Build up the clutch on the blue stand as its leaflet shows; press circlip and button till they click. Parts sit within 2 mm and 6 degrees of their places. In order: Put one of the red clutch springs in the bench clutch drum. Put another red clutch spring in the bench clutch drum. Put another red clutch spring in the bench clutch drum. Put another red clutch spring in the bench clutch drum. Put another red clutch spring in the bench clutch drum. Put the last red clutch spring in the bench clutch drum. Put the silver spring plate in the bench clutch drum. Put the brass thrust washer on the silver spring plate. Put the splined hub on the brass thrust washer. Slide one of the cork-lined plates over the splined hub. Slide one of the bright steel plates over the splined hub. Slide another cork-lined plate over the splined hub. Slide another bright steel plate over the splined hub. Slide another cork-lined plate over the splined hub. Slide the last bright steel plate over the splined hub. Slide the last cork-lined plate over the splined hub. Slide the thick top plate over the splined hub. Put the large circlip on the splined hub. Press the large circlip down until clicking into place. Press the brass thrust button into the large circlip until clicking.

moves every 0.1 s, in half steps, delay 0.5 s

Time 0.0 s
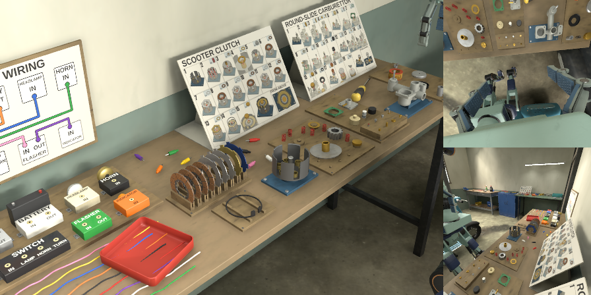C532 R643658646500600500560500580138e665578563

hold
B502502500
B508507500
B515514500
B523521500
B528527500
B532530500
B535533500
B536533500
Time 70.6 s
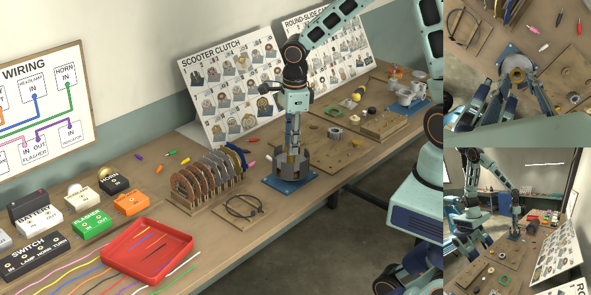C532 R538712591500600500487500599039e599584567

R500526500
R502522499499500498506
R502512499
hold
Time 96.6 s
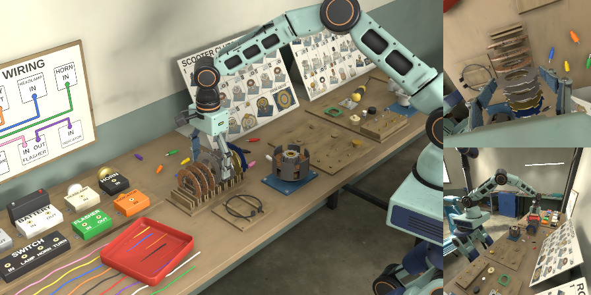C532 R481719580500600500432500573108e561615577

R596486519512520477500
R604502522511520476500
R605510522511522476500
R605510522513522475500
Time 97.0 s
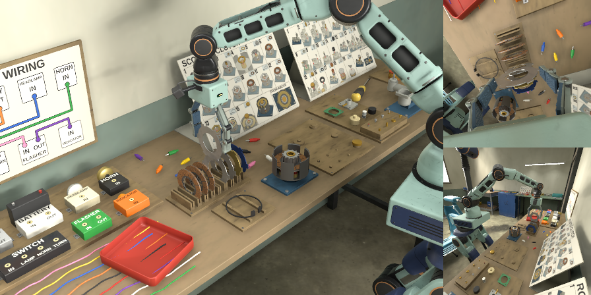C532 R484698580505600502435501576108e565608573

R605510522513522475500
R605510520513522475500
R607508521513522475500
R603510521511522476500
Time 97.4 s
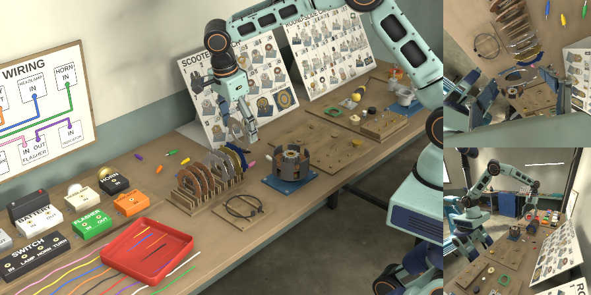C532 R505695585521597509448504585108e572600571

R589522518510520478500
R569536513508516483500
R535548506504508489500
R502554499
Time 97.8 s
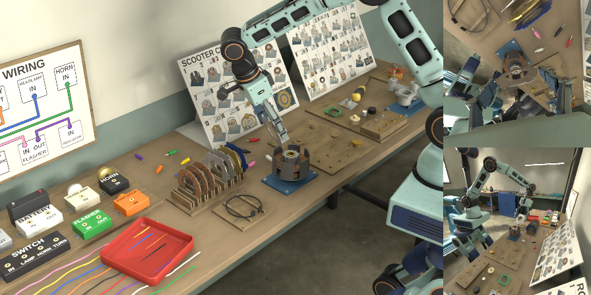C532 R528697589540591513464503593108e577595569

R483550496
R478540494
R482530495501500502500
R488520497e489514509
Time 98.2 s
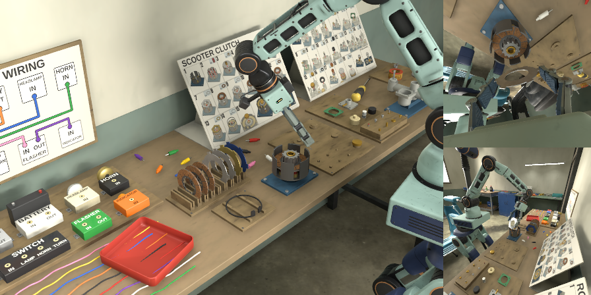C532 R545703593553584513477500597108e578594569

R488506497
R486494497
R488490497
R493492499
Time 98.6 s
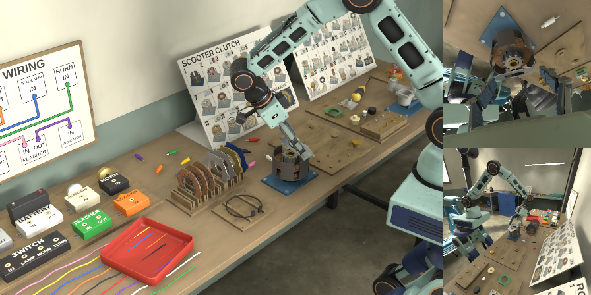C532 R542713592555583513477500597109e572600572

R496496500
hold
hold
hold
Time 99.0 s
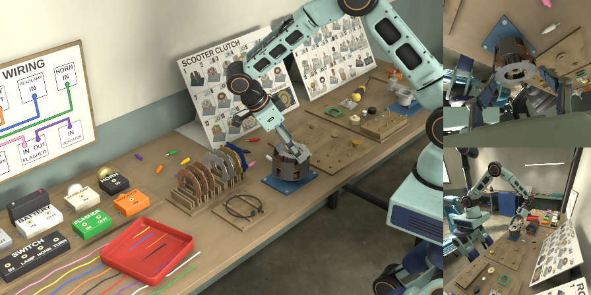C532 R539714591554583513477500597109e570603573

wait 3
R500500500502500495500
R500502500502500490500
R498504501503500488500
R499504498504500485500
R499504498504500485500
